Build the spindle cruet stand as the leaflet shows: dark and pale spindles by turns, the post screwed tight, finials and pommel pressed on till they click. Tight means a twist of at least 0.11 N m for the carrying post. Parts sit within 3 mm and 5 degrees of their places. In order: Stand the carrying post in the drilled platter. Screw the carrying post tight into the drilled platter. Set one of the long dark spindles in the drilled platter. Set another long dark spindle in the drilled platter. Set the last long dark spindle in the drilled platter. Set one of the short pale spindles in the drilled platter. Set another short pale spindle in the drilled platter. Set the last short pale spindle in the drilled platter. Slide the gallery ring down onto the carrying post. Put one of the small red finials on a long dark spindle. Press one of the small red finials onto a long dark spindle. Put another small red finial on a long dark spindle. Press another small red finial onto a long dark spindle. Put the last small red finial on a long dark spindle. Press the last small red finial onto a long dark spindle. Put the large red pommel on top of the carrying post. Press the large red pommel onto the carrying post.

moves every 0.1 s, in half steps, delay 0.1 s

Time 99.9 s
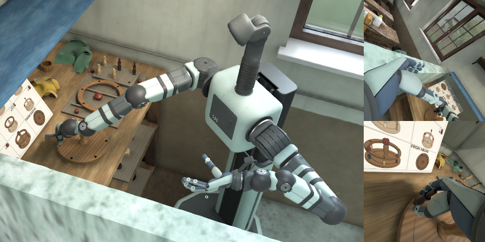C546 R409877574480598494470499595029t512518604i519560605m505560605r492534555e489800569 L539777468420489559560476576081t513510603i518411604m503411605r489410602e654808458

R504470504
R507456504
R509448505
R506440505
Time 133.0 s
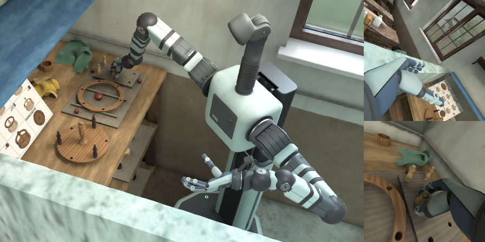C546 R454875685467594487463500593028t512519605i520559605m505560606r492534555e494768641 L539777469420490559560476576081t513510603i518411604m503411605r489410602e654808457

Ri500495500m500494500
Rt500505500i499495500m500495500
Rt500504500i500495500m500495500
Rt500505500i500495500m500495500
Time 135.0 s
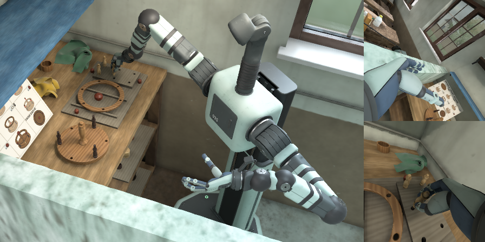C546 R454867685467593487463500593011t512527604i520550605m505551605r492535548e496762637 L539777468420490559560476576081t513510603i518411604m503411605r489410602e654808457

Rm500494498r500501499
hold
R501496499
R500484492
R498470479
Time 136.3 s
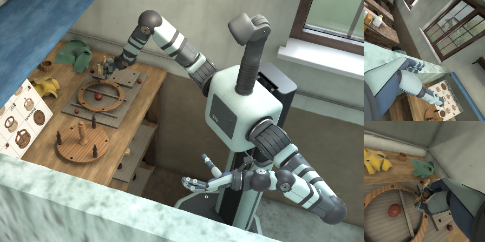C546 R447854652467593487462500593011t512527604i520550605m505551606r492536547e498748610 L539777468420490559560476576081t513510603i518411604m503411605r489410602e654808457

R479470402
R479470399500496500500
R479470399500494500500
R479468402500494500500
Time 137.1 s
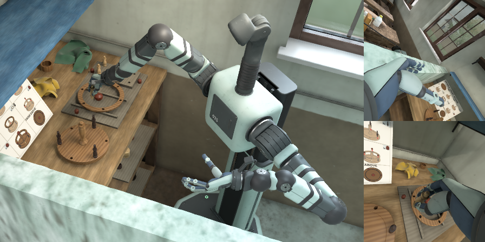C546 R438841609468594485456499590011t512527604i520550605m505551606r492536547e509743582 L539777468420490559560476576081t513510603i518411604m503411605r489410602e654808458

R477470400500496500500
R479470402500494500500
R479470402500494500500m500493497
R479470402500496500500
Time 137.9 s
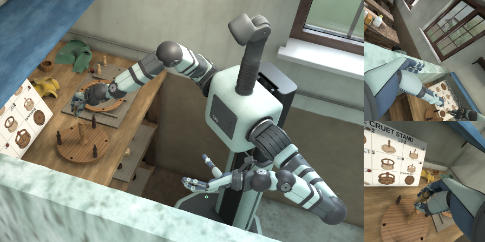C546 R428829565469594484450498586011t512527604i520550605m505551605r492536547e515749564 L539777468420489559560476576081t513510603i518411604m503411605r489410602e654808458

R488566451500496500500t502517494i498492497m499491495e466554475
R493594480500496500500i498492497e460556485
R497604500
R500598503
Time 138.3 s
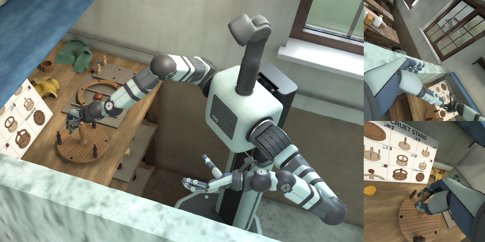C546 R426845556470594484448498585010t512527604i520550605m504550605r492536547e508761560 L539777468420490559560476576081t513510603i518411604m503411605r489410602e654808458

R502586504
R503574503
R501556501
R500540503
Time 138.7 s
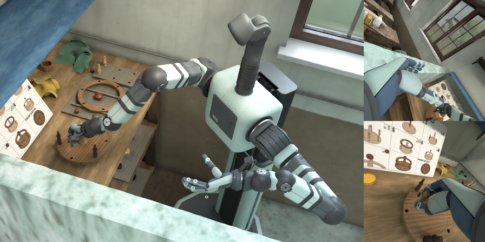C546 R426863556470594484448498585010t512527604i520550605m504550605r492536547e503772558 L539777468420490559560476576081t513510603i518411604m503411605r489410602e654808458

R502522504
hold
hold
hold
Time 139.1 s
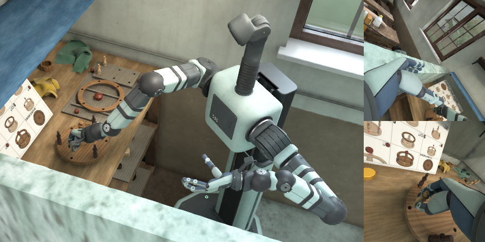C546 R426867556470594484448498585010t512527604i520550605m504550605r492536547e502774557 L539777468420489559560476576081t513510603i518411604m503411605r489410602e654808458

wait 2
R499498504
hold
R499500504
hold
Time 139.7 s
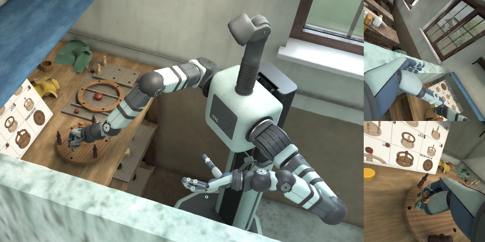C546 R426867556470594483448498585010t512527604i520550605m504550605r492536547e502774557 L539777468420489559560476576081t513510603i518411604m503411605r489410602e654808458

R502500504
hold
R497504500499500501500
R491516495497500503500
R491524495497500503500
R496522499
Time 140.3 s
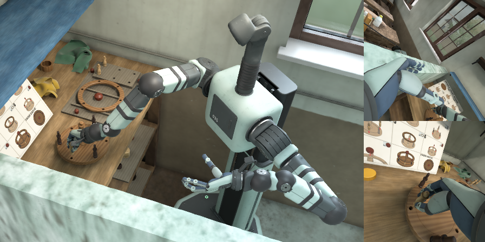C546 R425870555469593482448499585010t512527604i520550605m504550605r492536547e501777557 L539777468420489559560476576081t513510603i518411604m503411605r489410602e654808458

R500518503
R500512503
R502512504
R500512503t501516494
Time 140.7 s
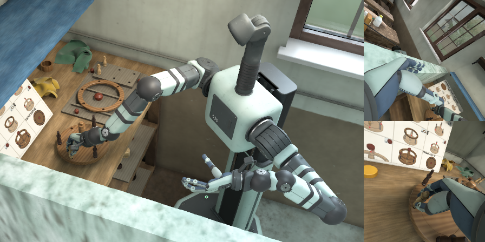C546 R425873555469593482448499585010t512527604i520550605m504550605r492536547e500780557 L539777468420490559560476576081t513510603i518411604m503411605r489410602e654808458

R500512503
R500512503
R500512503
R500510503
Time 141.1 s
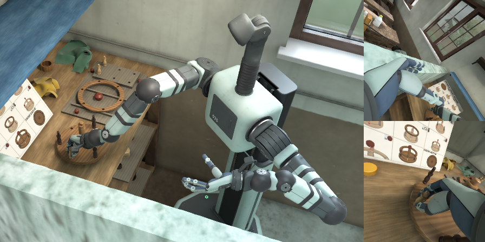C546 R425876555469593482448499585010t512527604i520550605m504550605r492536547e500782557 L539777468420489559560476576081t513510603i518411604m503411605r489410602e654808458

R501508501
hold
R503504503
hold
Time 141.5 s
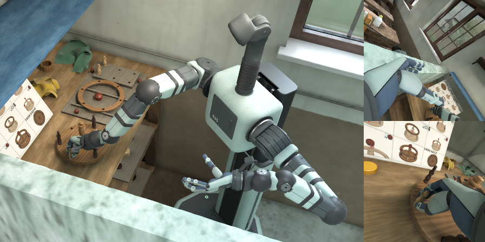C546 R424877555468593482448498585011t512527604i520550606m504551605r492536547e499783557 L539777468420489559560476576081t513510603i518411604m503411605r489410602e654808458

hold
Rt500508498i499496499m500496499
Rt500501500i500500501m500499500
Rt500499500i500501500m500501500
hold
Rt500499500i500501499m500501500
Rm500502500
Rt500495500i500505500m500506500
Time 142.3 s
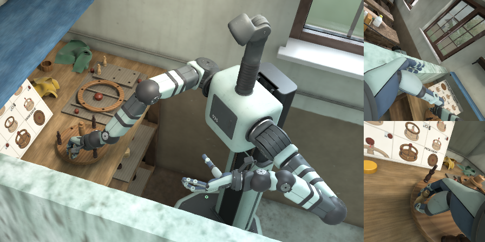C546 R425878555469593482448499585014t512525604i520552605m504552605r492536547e499783557 L539777468420490559560476576081t513510603i518411604m503411605r489410602e654808458

Rt501493500i500508500m500508500r500499504
Rm501506500r500498505
Rr500498506
Rt500499500r500499505
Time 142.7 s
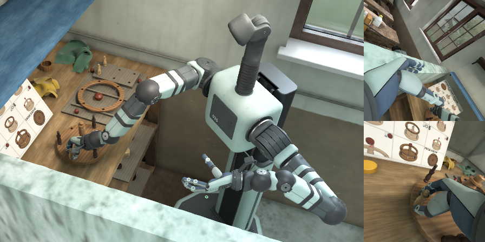C546 R425878555469593482448499585028t512519605i520559605m505560605r492534551e499783557 L539777468420489559560476576081t513510603i518411604m503411605r489410602e654808458

hold
hold
hold
R502486504
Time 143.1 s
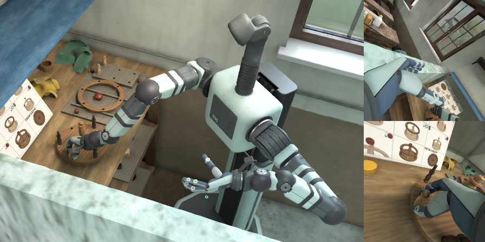C546 R425878555469593482448499585029t512518605i520560605m505560605r492534555e499783557 L539777468420489559560476576081t513510603i518411604m503411605r489410602e654808458

R506470505
R507456507
R510450507
R510444507
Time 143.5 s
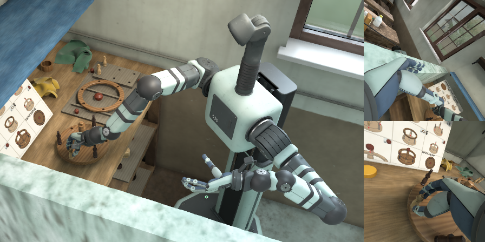C546 R426869556468593482448499585029t512518605i520560605m505560605r492534555e501775558 L539777468420489559560476576081t513510603i518411604m503411605r489410602e654808458

R509440508m500501500
R505432507
R503424506
R502414515e529444513
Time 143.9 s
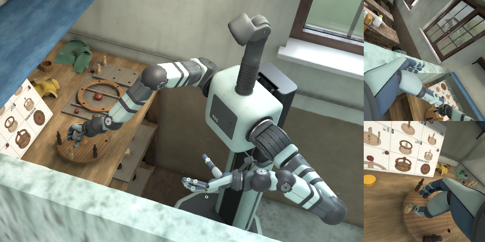C546 R427855556468593482447498585030t512518605i520560605m505561605r492534555e505764560 L539777468420489559560476576081t513510603i518411604m503411605r489410602e654808458

R504414534
R509442565500502500500
R510476593500504500500
R510500607499508499500
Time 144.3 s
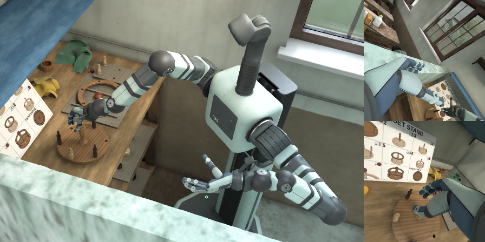C546 R428843569468593483449498586030t512518605i520560605m505561605r492534555e509753566 L540777468420489559560476576081t513510603i518411604m503411605r489410602e654808458

R509510609499508499500
R510514607500508500500
R513512607500508500500
R513514610500510500500
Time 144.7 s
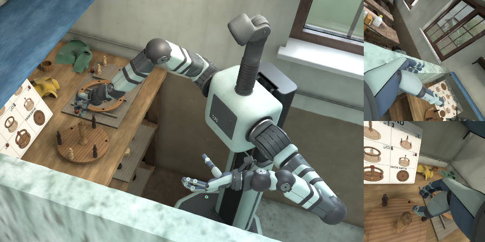C546 R430845591467593484454499589030t512518605i520560605m505561605r492534555e505749577 L539777468420490559560476576081t513510603i518411604m503411605r489410602e654808458

R513514610500510500500
R512514608500508500500
R510514607499508499500
R512514608499508499500
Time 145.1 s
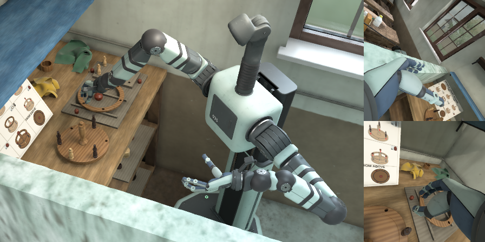C546 R433848614466593486460499592030t512518605i520560605m505561605r492534555e500748589 L539777468420489559560476576081t513510603i518411604m503411605r489410602e654808458

R513512607500508500500e480506552
R513512607500510500500
R512512606500510500500
R510514607499508501500
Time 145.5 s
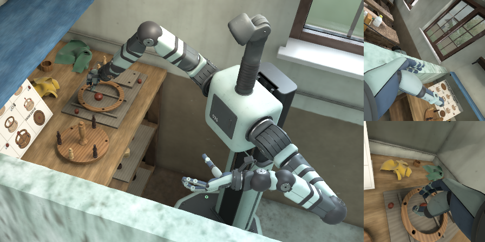C546 R435851637466593488466500594030t512518605i520560605m505561605r492534555e496749601 L539777468420490559560476576081t513510603i518411604m503411605r489410602e654808458

R512514608499508501500
R513514607500508500500
R513512607500508500500
R513512604500508500500
